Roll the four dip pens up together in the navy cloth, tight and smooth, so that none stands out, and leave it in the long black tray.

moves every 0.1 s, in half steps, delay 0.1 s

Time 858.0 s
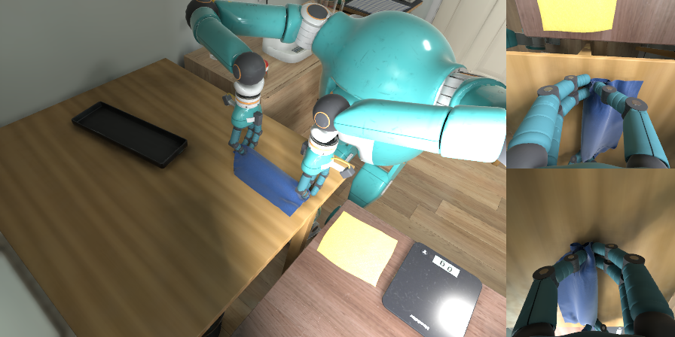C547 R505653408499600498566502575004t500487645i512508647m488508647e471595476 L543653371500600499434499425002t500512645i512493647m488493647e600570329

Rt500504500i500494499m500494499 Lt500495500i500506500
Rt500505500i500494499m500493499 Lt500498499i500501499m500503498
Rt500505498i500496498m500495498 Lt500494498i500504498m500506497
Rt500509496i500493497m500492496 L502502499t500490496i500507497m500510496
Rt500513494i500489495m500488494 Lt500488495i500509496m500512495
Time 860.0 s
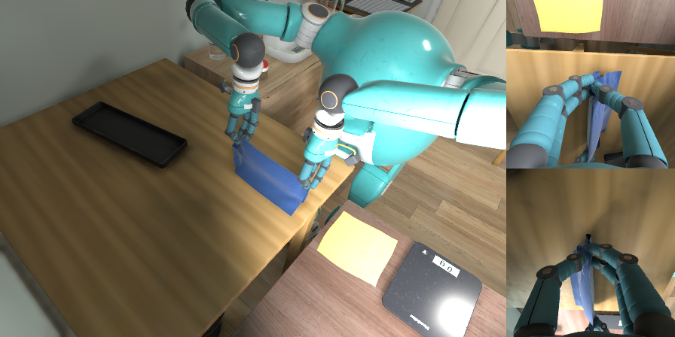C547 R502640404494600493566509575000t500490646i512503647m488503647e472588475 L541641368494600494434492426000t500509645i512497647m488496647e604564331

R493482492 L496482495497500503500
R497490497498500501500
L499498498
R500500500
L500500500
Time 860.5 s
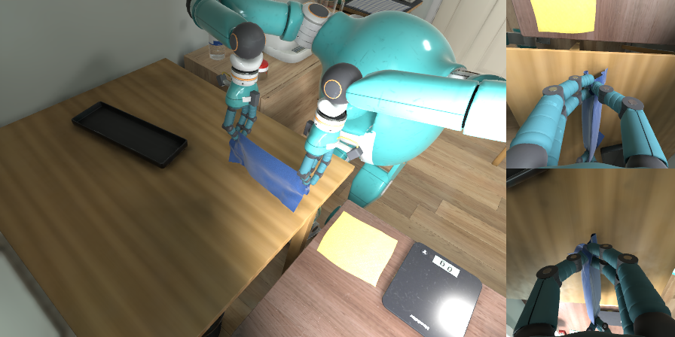C547 R501636403493599492566510574000t500490646i512503647m488503647e473587475 L540637367493599492434489426000t500509645i512497647m488496647e605563331

hold
hold
hold
hold
hold
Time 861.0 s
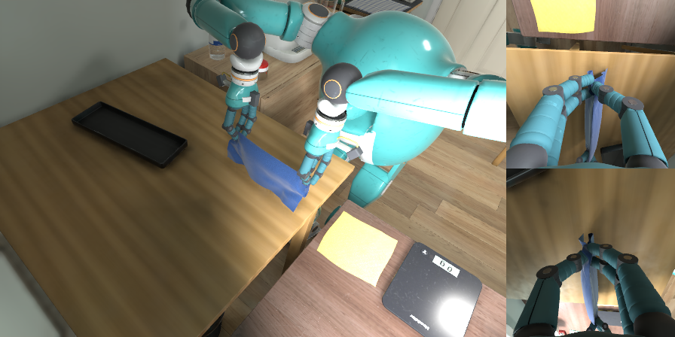C547 R501636403493599492566510574000t500490646i512503647m488503647e473587475 L540637367493599492434489426000t500509645i512497647m488496647e605563331

hold
hold
hold
hold
hold
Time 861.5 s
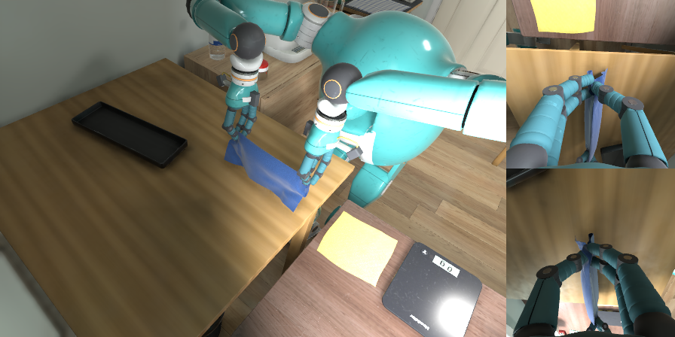C547 R501636403493599492566510574000t500490646i512503647m488503647e473587475 L540637367493599492434489426000t500509645i512497647m488496647e605563331

hold
hold
hold
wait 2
R487500506 L488500508500498500500
R474500515501498502500 L474500517501498502500
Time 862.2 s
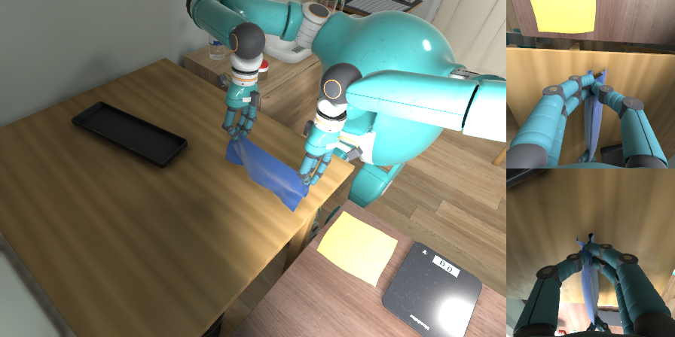C547 R500636403493599492566510575000t500490646i512503647m488503647e472587476 L540637367493599492434489426000t500509645i512497647m488496647e604563331

R448500528499496503500 L454498533499498504500e453490524
R429498539499494503500 L437498545500496506500e438488534
R416498546498494501500 L426498555501494508500
R413498547499494503500 L420498557499494509500
R413500549499494503500 L420500555499494509500
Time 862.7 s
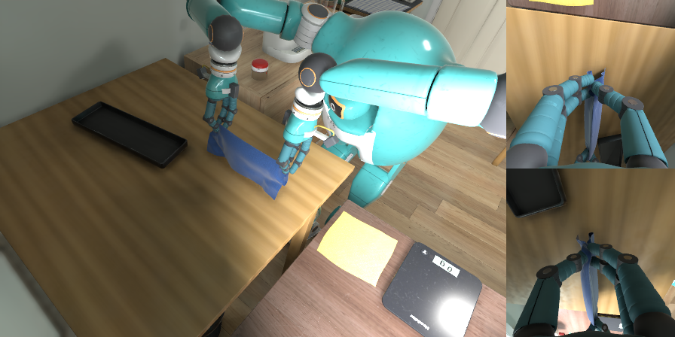C547 R486636410493599491563512577000t500490646i512503647m488503647e471588488 L527637377489599492437487423000t500509645i512497647m488496647e591561338

R413498549499494503500 L420498555501494508500
R413498549499494503500 L422498556501496510500
R413498547499494504500 L422498556499496511500
R413498547499494504500e511494543 L422500556499494509500e442504564
R413500549499494503500 L421500554501494508500
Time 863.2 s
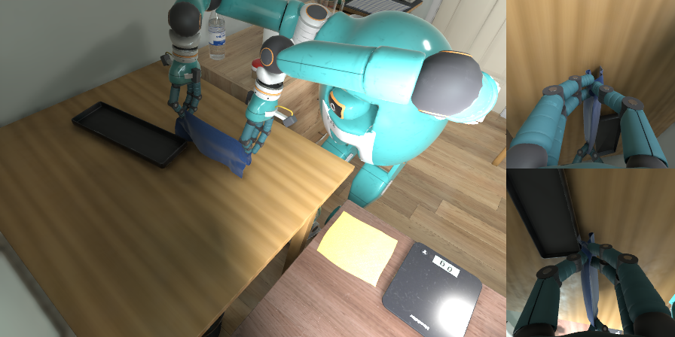C547 R460636424491599490558514581000t500490646i512503647m488503647e473588505 L503637393481598490443481420000t500509645i512497647m488496647e569564355

R413498549499492503500 L420498555501496510500
R413498549499492504500 L421498554501496510500
R413498547499494504500 L421498554501494508500
R413498549499494504500 L421498554501494508500
R413498549499494504500 L420498557499496511500
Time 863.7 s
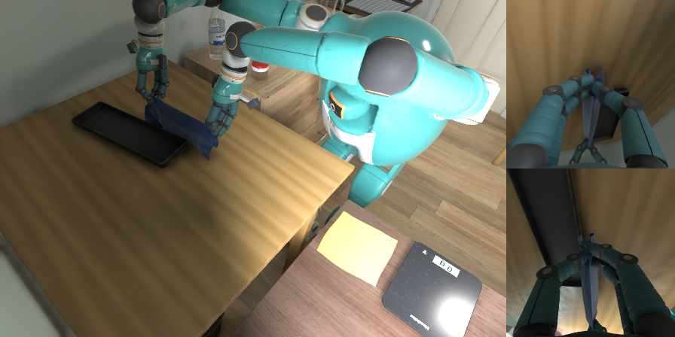C547 R436635436490599488552515584000t500490646i512503647m488503647e474589511 L481636408475596490448478417000t500509645i512497647m488496647e555570375

R413498549499494504500 L422500556499496511500
R418500545499494503500 L425500551501496510500
R423500541499494503500 L429498546501496508500
R443498532499496504500 L447498535500496506500
R465498521 L468500524
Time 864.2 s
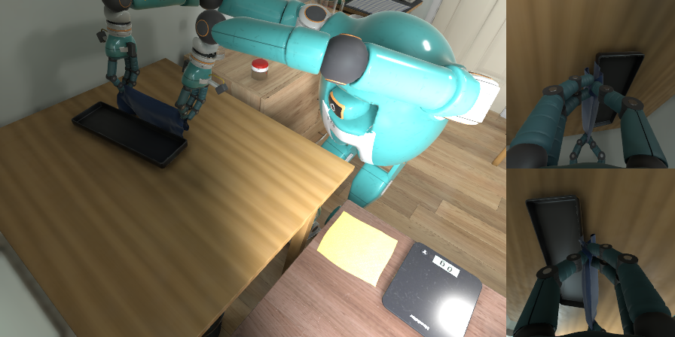C547 R416635447489598486547517586000t500490646i512503647m488503647e473591509 L462636421469594489453475415000t500509645i512497647m488496647e548579395

R484498510 L484498508499498504500
R494500502
hold
hold
L500500500
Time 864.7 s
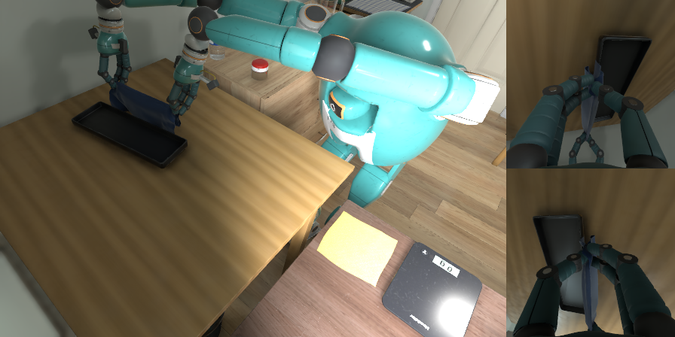C547 R411635449488598486546518587000t500490646i512503647m488503647e473591507 L458636424467594489455474415000t500509645i512497647m488496647e547584404

hold
hold
R497500492 L499502492498502501500
R494504483499500498500 L495506480497502503500
R490508470497502497500 L488510466494504508500
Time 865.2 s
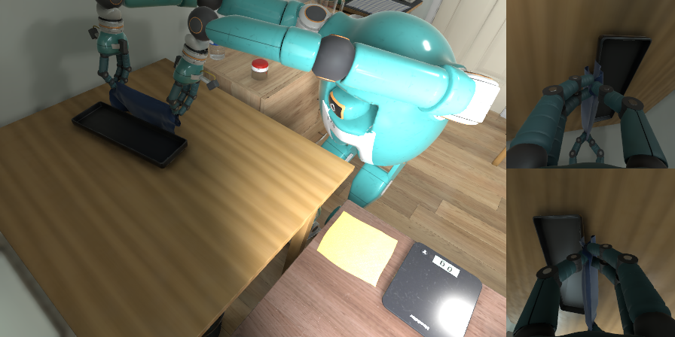C547 R410635448488598486547518587000t500490646i512503647m488503647e473591505 L458636423466593488454473415000t500509645i512497647m488496647e547583402

R482512460497502497500 L483512455493504511500
R478516455497502497500 L479516450492504509500
R476518455497500499500 L477518453494502508500
R476518460 L478518455
R478518461 L479516458
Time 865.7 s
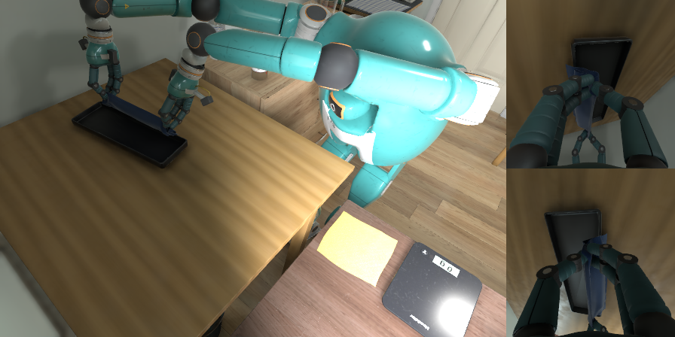C547 R406639437491598483548519586000t500490646i512503647m488503647e470594490 L452640412458590484455464418000t500509645i512497647m488496647e547585395

R479514463499502503500 L479514463501502502500
R480510467499502504500 L480510467499502503500
R481506470500500506500 L483506468497500503500
R482504472499500509500 L484504472498500505500
R485504475499502511500 L485506475498502507500
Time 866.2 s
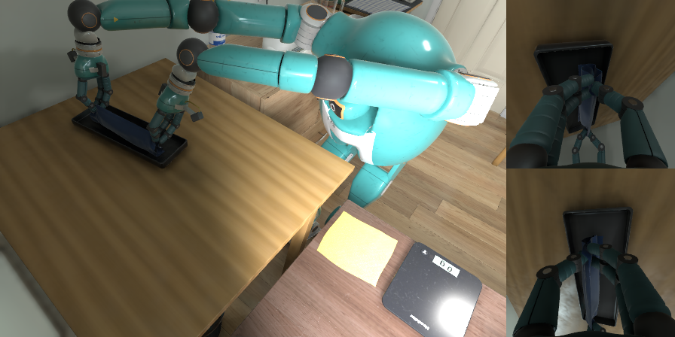C547 R401642429488598483548521585000t500490646i512503647m488503647e471595478 L448643403457589484454463419000t500509645i512497647m488497647e546590396

R488504479499502509500 L488506477496502506500
R494506487500502506500 L494506487497500503500
R497508497 L499506496
R500508506500500500500 L503506503
R504508511501498496500 L505508509502500499500
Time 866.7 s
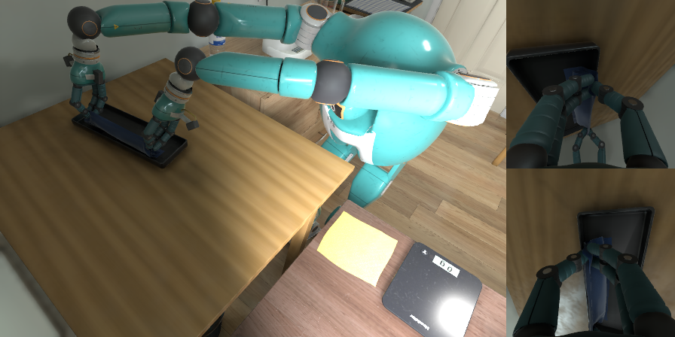C547 R399644424482597483548524585000t500490646i512503647m488503647e471596475 L445645398453587482455460420000t500509645i512497647m488497647e546592395

R508506516500498494500 L507506514503500497500
R510506518500500494500 L510506518502498495500
R509508520500500494500 L511508520
R508510518500498494500 L510510518501498497500
R510510516500498494500 L509510514503500497500
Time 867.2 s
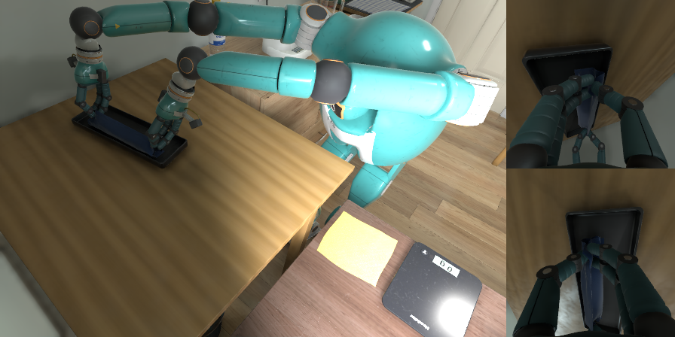C547 R401646428487598483548521585000t500490646i512503647m488503647e471597480 L447647403456588483455462419000t500509645i512497647m488497647e546592395

R510510516501500496500 L509510514
R506508513501500497500 L506508511501500497500
R503506508 L504504507
hold
hold
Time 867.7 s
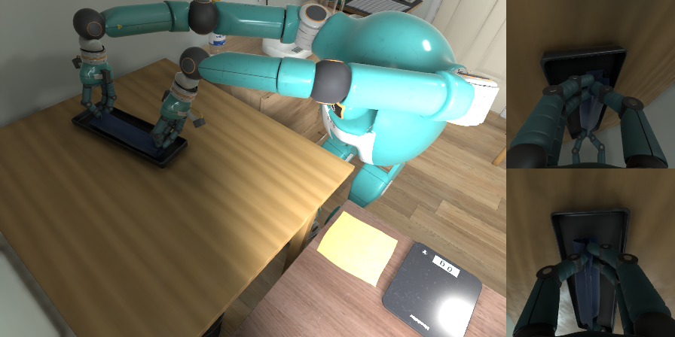C547 R402648431490598483548520586000t500490646i512503647m488503647e470598483 L449649406458589485454464419000t500509645i512497647m488497647e546592395

hold
hold
R501500502499500498500i500491496m500490496
R500498500t500509496i500496497m500495497 Lt500493496i500504497m500505496
Rt500500498i500505499m500505499 L499498498t500502499i500495499m500496499
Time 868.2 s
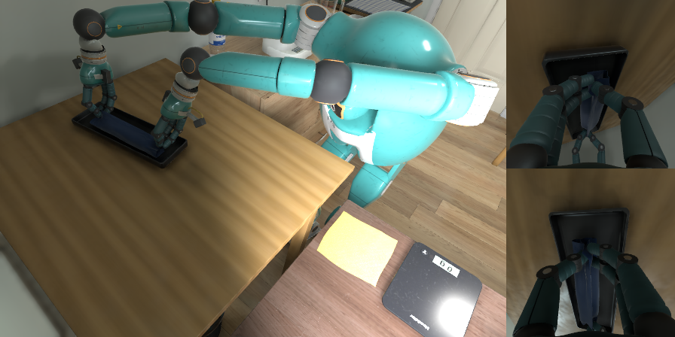C547 R402648431490598483548519586000t500490646i512503647m488503647e470598483 L449649406458589485454464419000t500509645i512497647m488497647e546592395

Rt500494500i500512500m500512500 Lt500508500i500488500m500488499
Rt500492500i500513500m500513500 Lt500510501i500487501m500487500
Li500490501
Ri500505500m500505500
Rt500499500 Lt500501500i500499500m500499500
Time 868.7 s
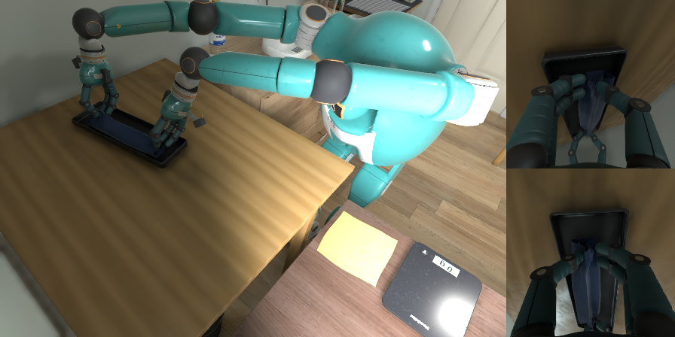C547 R402648431490598483548519586016t500483645i512516646m488516647e470598483 L449649405458589484454464419017t500518646i512484647m488484646e546592395

hold
hold
R500498500 L500498500
R497496499 L500496500
R497496499 L499496498
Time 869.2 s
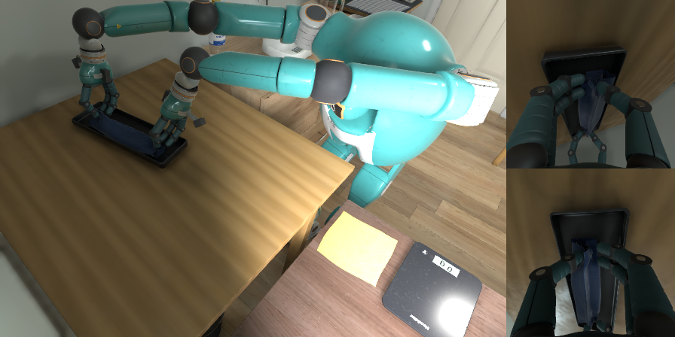C547 R402647431491598483548519586018t500482645i512517646m488517647e470598482 L449649405458589485454464419017t500518646i512483647m488483646e546591395

R498492501 L501492497
R496486501t500496500i500504500m500503500 L503486497t500503500i500497500m500497500
R493476504t500494500i500506500m500505500 L507476496t500506500i500494500m500494500
R492470507m500505500 L511470494
R492462513 L517462500499500498500
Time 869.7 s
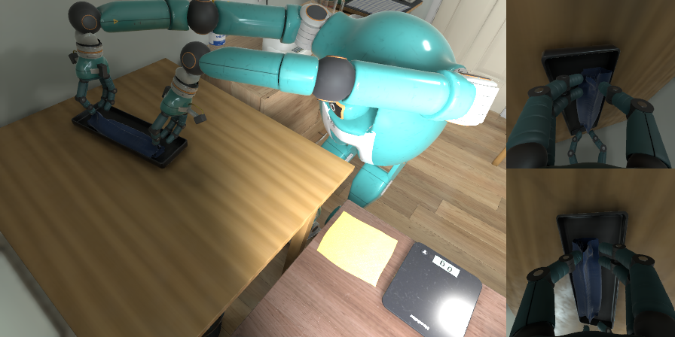C547 R401643432491598483548519586025t500478645i512521646m488520647e471596480 L450645404457589484454464419025t500522646i512480647m488480646e546589393

R496456520t500497500i500503500m500504500 L522454507501498496500t500502500i500497500m500497500
R503446535502500499500t500495500i500506500m500506500 L528446520502498495500t500505500i500494500m500494500
R508436548t500495500i500505500 L534436531502498493500t500505500
R511434551 L538434536502498493500
R512438547501500497500 L536438536502498493500
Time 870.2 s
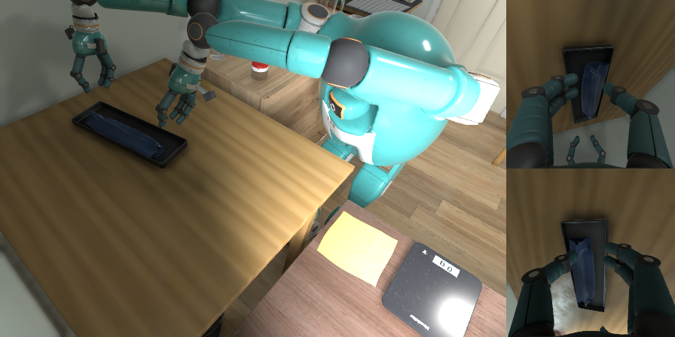C547 R401627442491598484548519586039t500472645i512527646m488527647e471588485 L458629410462591485454467417038t500528646i512473647m488473647e550576390

R509452537 L528452526
R506470523 L518468515501500496500
R502486512 L509486508
hold
hold
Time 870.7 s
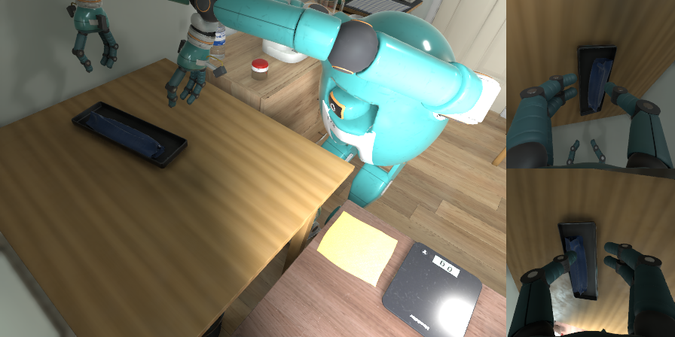C547 R403620448492598485548518586040t500471645i512528646m488528647e472584488 L463621414465592485453469417039t500529646i512472647m488472647e551571392

hold
hold
hold
hold
hold
